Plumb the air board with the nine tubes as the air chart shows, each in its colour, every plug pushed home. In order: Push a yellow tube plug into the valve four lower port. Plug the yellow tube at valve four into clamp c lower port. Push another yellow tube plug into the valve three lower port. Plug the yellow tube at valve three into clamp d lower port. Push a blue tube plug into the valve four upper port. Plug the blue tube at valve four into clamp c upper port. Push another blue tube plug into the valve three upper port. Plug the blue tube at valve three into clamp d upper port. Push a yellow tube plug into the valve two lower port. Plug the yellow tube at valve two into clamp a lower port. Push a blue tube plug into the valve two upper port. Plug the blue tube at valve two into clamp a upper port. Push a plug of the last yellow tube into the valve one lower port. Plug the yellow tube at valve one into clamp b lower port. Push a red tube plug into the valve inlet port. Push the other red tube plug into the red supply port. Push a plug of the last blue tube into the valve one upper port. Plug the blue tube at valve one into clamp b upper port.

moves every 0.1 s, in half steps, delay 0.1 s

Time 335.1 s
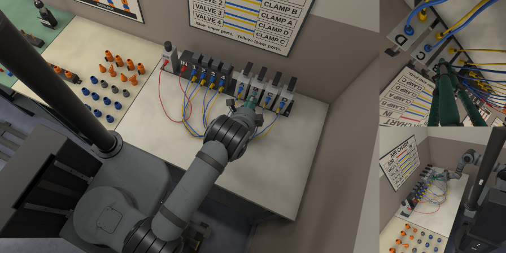C566 R553720381538540584483592464015e514635303

R510498519
R510498517
R510498521502502498500
R510498521
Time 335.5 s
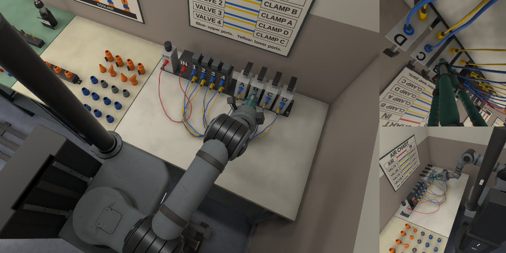C566 R554720383537541583483591463015e515635305

hold
R505498510
R502498504
R500500500
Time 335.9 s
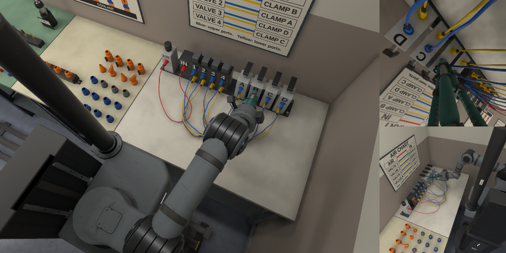C566 R554720384539540583483591463015e514635305

R498500496
hold
R498500496
hold
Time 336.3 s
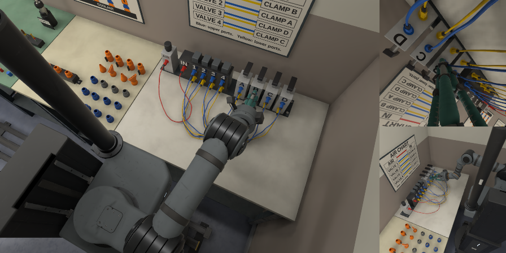C566 R554720384539539583484592464015e514636305

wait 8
R498500496500498500515
R498500496500498500512
R500500498
hold
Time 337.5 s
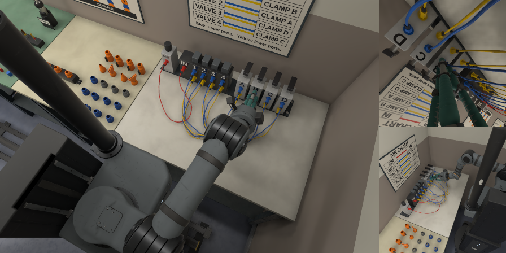C566 R554721383538539584484592464022e514636305

hold
R500500502
hold
hold
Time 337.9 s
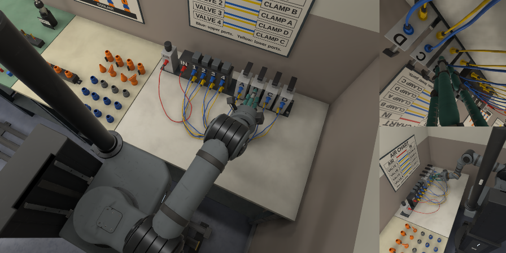C566 R554720383538539584484592464027e514636305

hold
R495484490
R490466479
R489448463494502503500
R488438453489500507500
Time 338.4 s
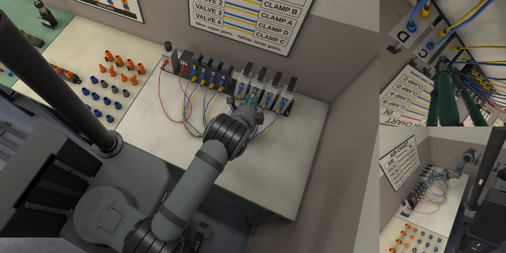C566 R553717381538539584484592464027e514632303

R495436446481500510500
R501438444473502514500
R503442442469502517500
R503444440469502517500
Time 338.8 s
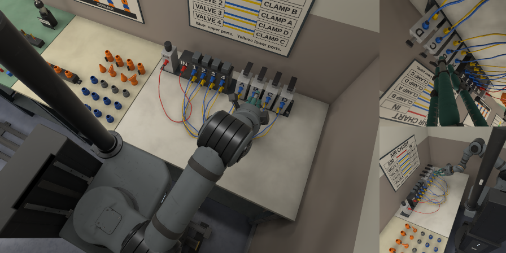C566 R552703370536552577477585453027e511611294

R503448440469502515500
R503452442471502515500
R504462455477502510500
R505476469483502508500
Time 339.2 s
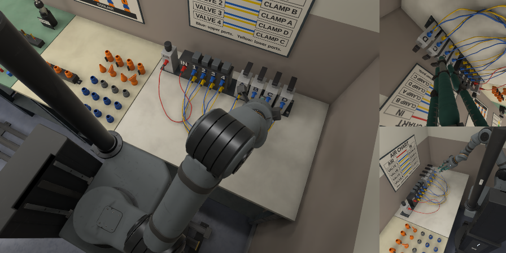C566 R552692358530571563468570436027e507591284

R503488486
R502498496
hold
hold
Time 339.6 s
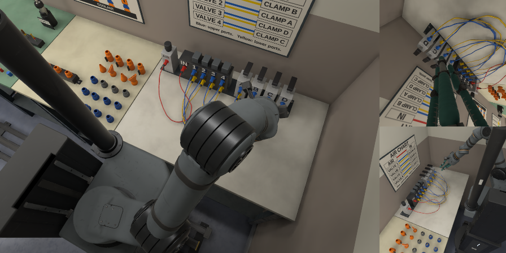C566 R553688354528577558466564431027e505586284

hold
hold
hold
hold
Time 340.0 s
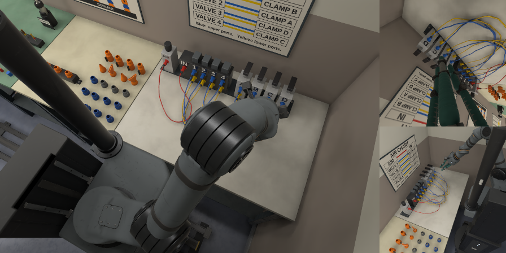C566 R553688354528577557466564431027e505586284

hold
hold
hold
hold
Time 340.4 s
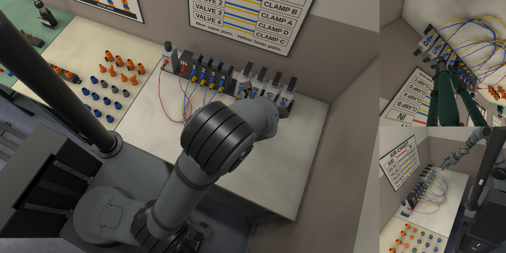C566 R553688353529577557466564431027e505586284

hold
hold
hold
hold
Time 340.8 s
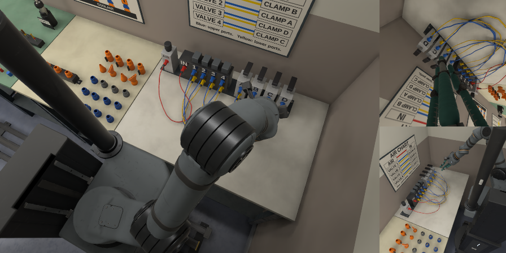C566 R553688353529577557466564431027e505586284

done
